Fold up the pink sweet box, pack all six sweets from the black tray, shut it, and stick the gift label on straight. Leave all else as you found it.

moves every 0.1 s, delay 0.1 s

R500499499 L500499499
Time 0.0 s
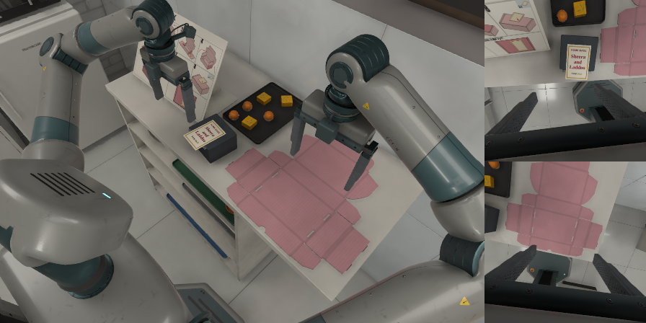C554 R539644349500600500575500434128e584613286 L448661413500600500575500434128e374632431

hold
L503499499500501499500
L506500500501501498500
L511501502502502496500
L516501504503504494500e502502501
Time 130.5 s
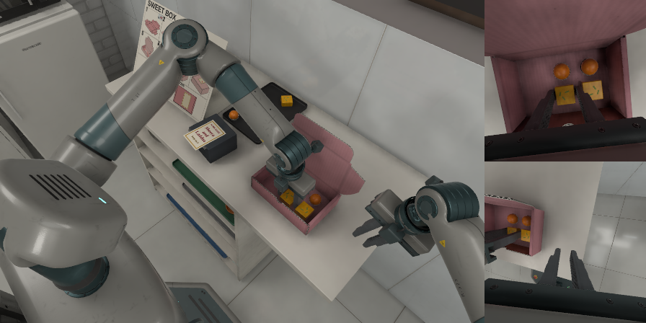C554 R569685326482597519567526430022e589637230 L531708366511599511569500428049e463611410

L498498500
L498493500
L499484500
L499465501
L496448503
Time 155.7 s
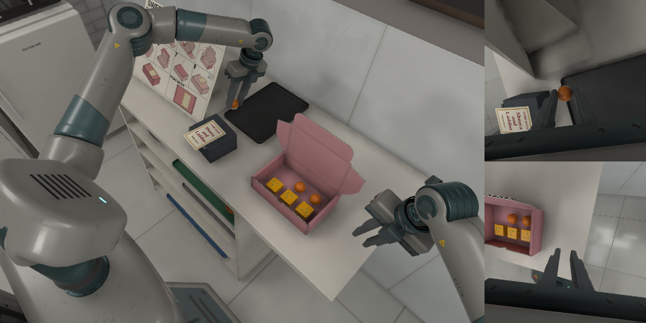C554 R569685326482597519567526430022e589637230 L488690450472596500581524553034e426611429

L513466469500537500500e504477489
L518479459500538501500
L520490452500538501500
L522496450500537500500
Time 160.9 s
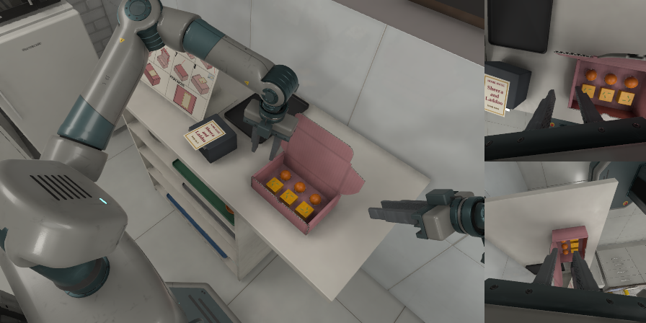C554 R575665336453575547414475455034e587634223 L510683390494600505590507458045e439600419

R503479510481539538500 L482477519480467495500
R503480511480538539500 L492474523479467495500
R502481514479536540500 L499472524480466495500e460513514
R500482515478534541500 L503472525480466494500e465511511
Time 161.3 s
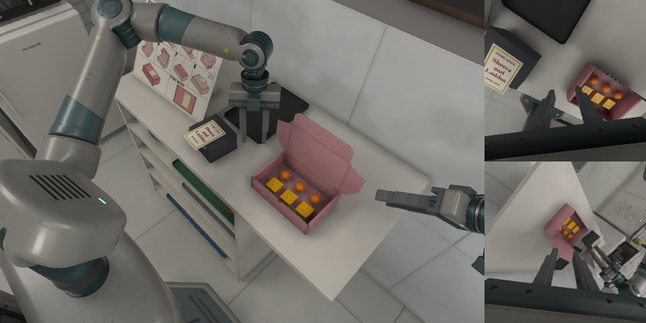C554 R576658339446563556426433504034e587633222 L505676397503598480600496496045e421605428

R497483517478532543500 L505471525480467494500e467510509
R494485517477530543500 L507472524480467494500
R492487519476528544500e501497508 L513475522480467494500
R491490520475526545500e501497509 L521480518481467494500
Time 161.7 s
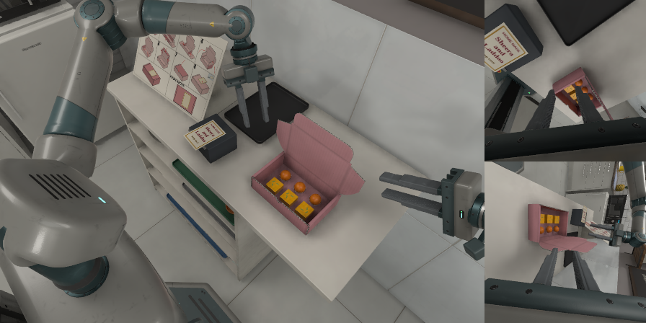C554 R575653345440550562476414545034e587632224 L507666406521590463593493537045e408608431

R489492520474524546500 L531487513482470495500
R489494519473522547500 L538495507485475496500
R489495519473520547500 L535507498490484497500
R488496519472518548500 L527519489
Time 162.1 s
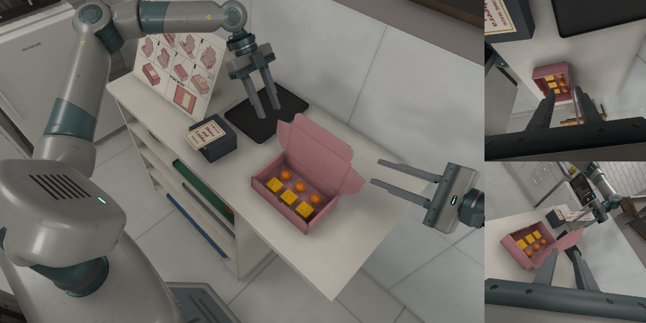C554 R572650352435535567536436568034e587631226 L518663410540580455575500566045e405612433

R487495519472516548500 L520527484499497499500e517508501
R486496519473513546500 L515528483e517507501
R482498522481509532500 L510520488e512504500
R478502525490504517500
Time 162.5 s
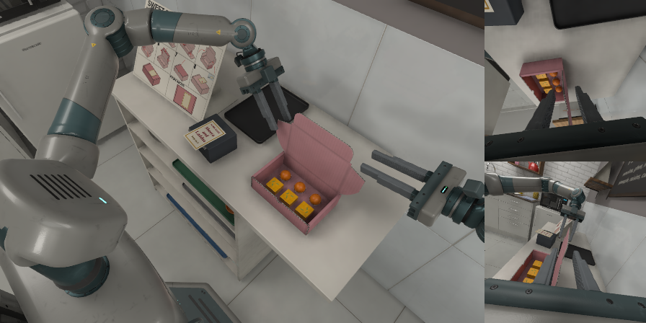C554 R568649359432520570570490571034e588632229 L525671405542579456572501569045e410615433

R473505527
R473506526
R480503518
R489501509 L499499499
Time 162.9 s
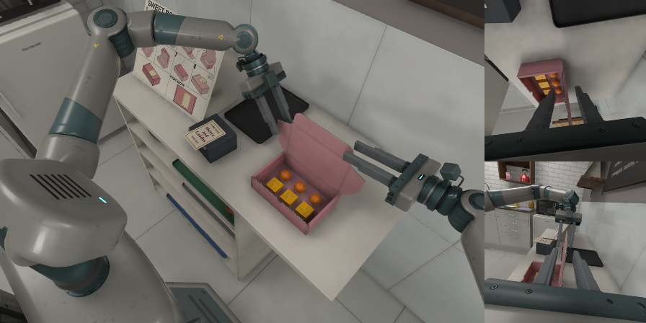C554 R560651368432517571572500570034e589633236 L526673404542579456572500569045e412615433

hold
hold
hold
hold
R500499500500501500466 L499499499500500500460
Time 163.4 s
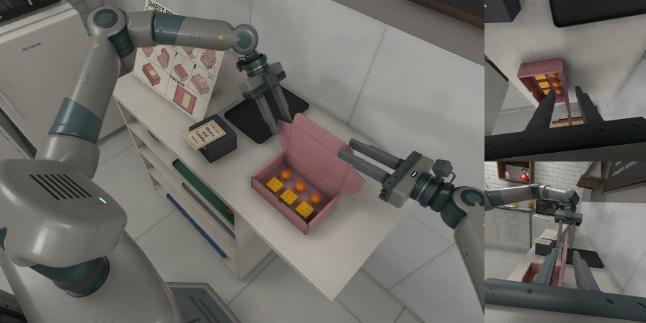C554 R558651369432517571572500569034e589633238 L526673404542579456572500569045e412615433

R501499500 L500499499500500499460
L500499499500500499472
hold
L499499499
